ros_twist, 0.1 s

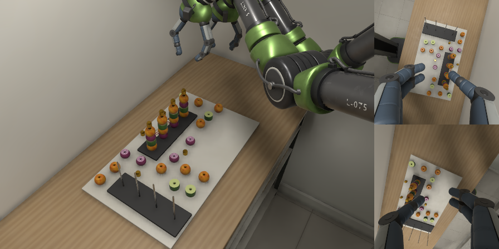R 596 -387 336, 0 0 -100, -94 -35 0, 47, tips 0 -32 145, 12 32 147, -12 32 147. L 621 -174 417, 0 34 -94, 100 0 0, 46, tips 0 32 145, 12 -31 146, -12 -31 146. Base. Camera 300 519 900, 30 -63 -71, -90 -43 0

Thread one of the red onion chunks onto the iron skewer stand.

right_twist: {linear: {x: -0.008, y: 0.000, z: -0.113}, angular: {x: 0.00, y: 0.00, z: 0.00}}
right_gripper: {position: 0.047}
right_thumb: {thumb_x: 0.000, thumb_y: 0.000, thumb_z: 0.000}
right_index: {index_x: 0.000, index_y: 0.000, index_z: 0.000}
right_middle: {middle_x: 0.000, middle_y: 0.000, middle_z: 0.000}
left_twist: {linear: {x: 0.001, y: 0.008, z: -0.108}, angular: {x: 0.00, y: 0.00, z: 0.00}}
left_gripper: {position: 0.046}
left_thumb: {thumb_x: 0.000, thumb_y: 0.000, thumb_z: 0.000}
left_index: {index_x: 0.000, index_y: 0.000, index_z: 0.000}
left_middle: {middle_x: 0.000, middle_y: 0.000, middle_z: 0.000}
cmd_vel: {linear: {x: 0.000, y: 0.000}, angular: {z: 0.00}}
